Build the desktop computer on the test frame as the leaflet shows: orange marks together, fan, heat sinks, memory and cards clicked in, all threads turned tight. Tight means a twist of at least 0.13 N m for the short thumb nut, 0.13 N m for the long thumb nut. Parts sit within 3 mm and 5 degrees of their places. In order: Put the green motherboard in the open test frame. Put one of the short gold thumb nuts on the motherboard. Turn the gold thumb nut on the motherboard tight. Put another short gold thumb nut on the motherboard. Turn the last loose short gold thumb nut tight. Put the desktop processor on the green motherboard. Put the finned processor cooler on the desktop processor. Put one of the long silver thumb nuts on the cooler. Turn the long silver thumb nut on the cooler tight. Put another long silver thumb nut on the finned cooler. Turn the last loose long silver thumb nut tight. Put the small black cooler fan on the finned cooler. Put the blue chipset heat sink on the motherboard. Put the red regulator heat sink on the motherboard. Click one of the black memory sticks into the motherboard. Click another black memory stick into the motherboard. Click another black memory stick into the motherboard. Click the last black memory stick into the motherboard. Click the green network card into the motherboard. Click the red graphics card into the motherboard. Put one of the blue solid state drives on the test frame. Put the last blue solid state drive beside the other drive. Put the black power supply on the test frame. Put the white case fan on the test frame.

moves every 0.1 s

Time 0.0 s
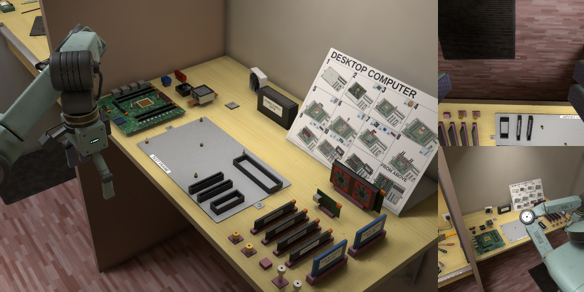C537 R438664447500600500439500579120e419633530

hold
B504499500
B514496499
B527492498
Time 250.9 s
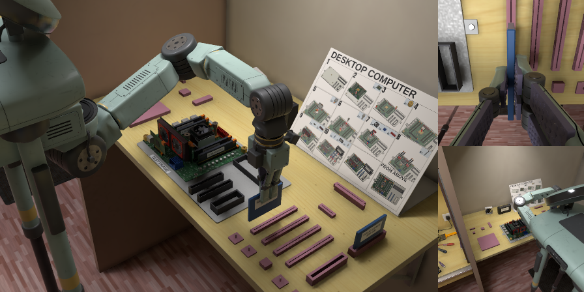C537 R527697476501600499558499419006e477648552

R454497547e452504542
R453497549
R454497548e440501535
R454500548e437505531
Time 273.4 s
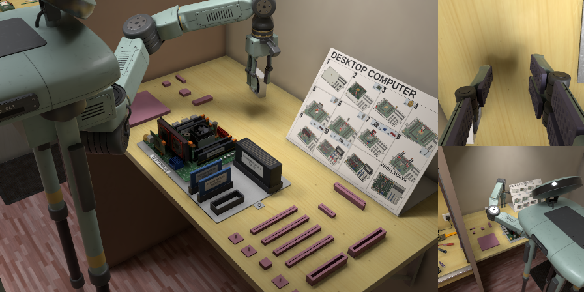C537 R534691600500600499411499455041e447653595

R505498565502503500500
R505498565502503500500
R506501563501504500500
R505505559501504500500
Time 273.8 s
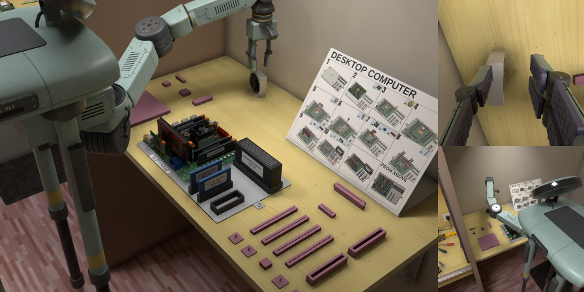C537 R536691628499600498409499460041e455654593

R504514543
R503519523502501499500
R502514510
hold
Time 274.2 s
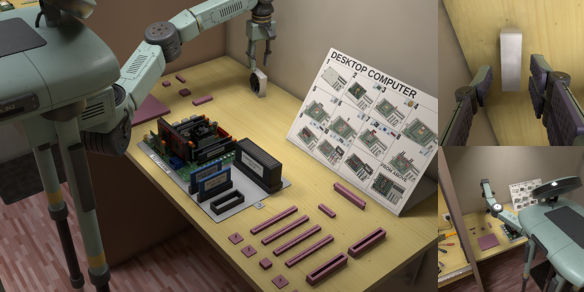C537 R536697637500600499408500461041e462657592

hold
hold
hold
hold
R500511500
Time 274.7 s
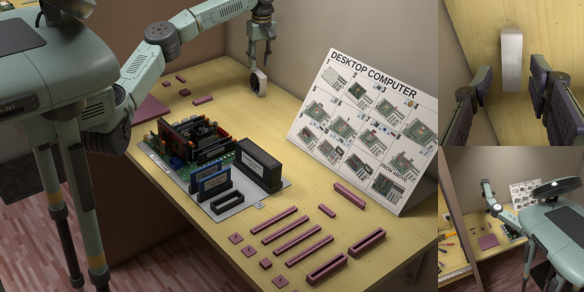C537 R537697637500600500408500461041e462657592

R499523500
R499528500
R500523500500500500473
R500513499
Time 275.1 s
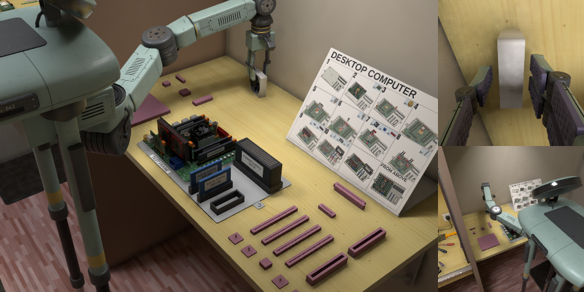C537 R537706637500600500408500461041e459662594

R500505500
R500501501
hold
hold
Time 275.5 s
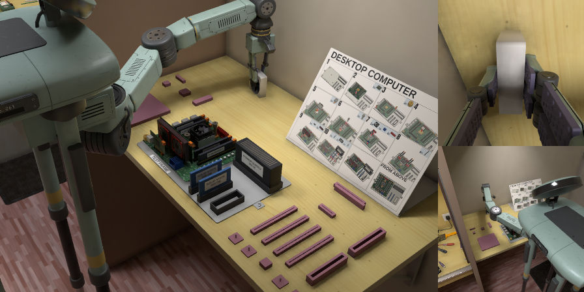C537 R537708637500600500408500461025e459663594

hold
hold
R498486494500501500500
R497471485500504500500
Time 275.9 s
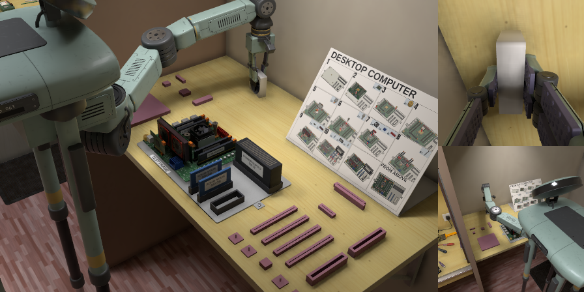C537 R536706636500600500408500461024e458662594

R494464468500509500500
R491468453500513500500
R489477445500514501500
R488482440499516501500
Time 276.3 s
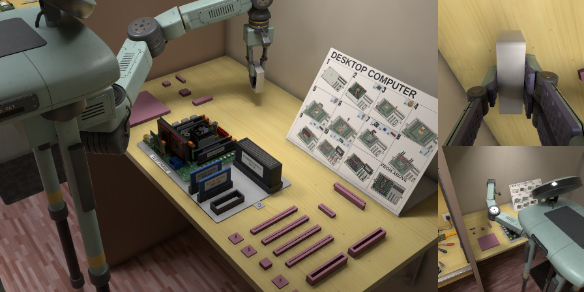C537 R533694622500600501403501475024e448655595

R488487438498517501500e478485499
R488489437498517500500e480482497
R488490438499516500500
R488491438499516501500
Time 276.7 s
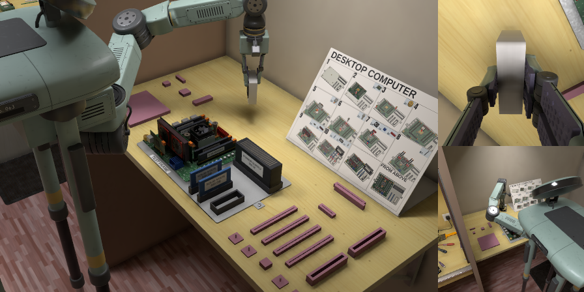C537 R527688592501600501400501502024e439649594

R488491438499517501500
R488491437499517501500
R488490438498516500500
R488491437498517500500
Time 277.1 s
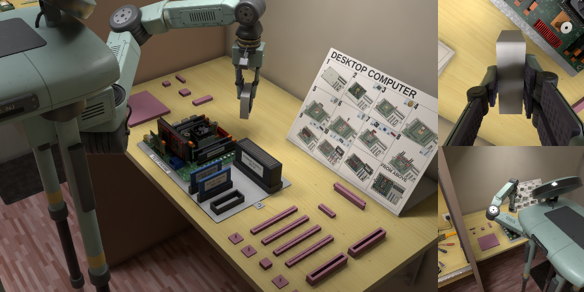C537 R523685569500600501403500523024e439646593

R488491438499517501500
R489492437499517501500
R489493436499517501500e526496494
R488495435499517500500e531497492
